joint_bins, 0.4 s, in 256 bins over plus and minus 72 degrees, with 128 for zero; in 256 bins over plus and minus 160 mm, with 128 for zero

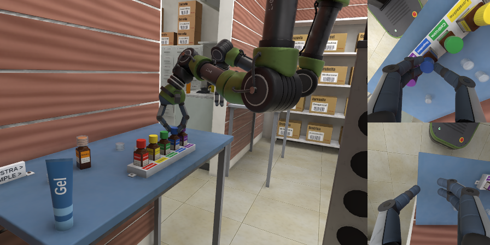R joints -13 3 113 -37 -104 -115, 477 -182 944, -3 6 -100, -42 90 7, 34, tips 0 -26 145, 12 25 147, -12 25 147. L joints -17 -7 114 -34 -92 -116, 432 170 885, -5 -5 -100, 61 79 -7, 16, tips 0 16 143, 12 -17 146, -12 -17 146. Torso joints 686. Base. Camera -155 765 1091, 66 -72 -22, -73 -68 4

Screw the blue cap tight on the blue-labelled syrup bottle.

128 128 128 128 128 128 69 128 128 128 128 128 128 128 128 128 135 123 132 156 151 73 6 128 142 135 128 115 133 128 115 134 128 128 128 128
